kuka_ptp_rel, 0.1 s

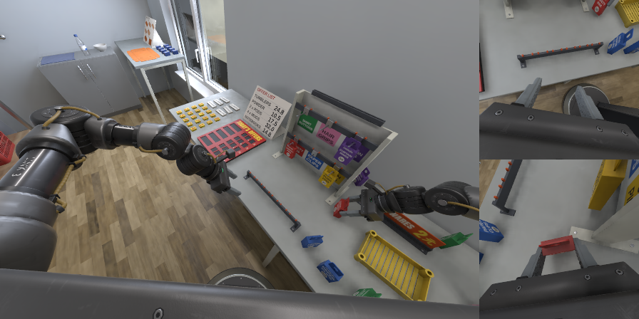R joints 81 74 -120 103 -26 13 -130, 437 -409 66, 23 52 -82, 92 -40 0, 53. L joints 85 31 -101 121 -45 -18 -84, 453 40 171, 15 -55 -82, -97 -26 0, 66. Torso joints 779. Base. Camera 129 4 692, 65 4 -76, 6 -100 0

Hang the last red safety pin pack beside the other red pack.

R: PTP_REL {A1 1.49, A2 0.72, A3 1.01, A4 1.69, A5 -2.03, A6 -0.82, A7 2.00}
R: GRIP(51.2)
L: PTP_REL {A1 -0.01, A2 -0.02, A3 0.00, A4 -0.12, A5 0.01, A6 0.08, A7 -0.06}
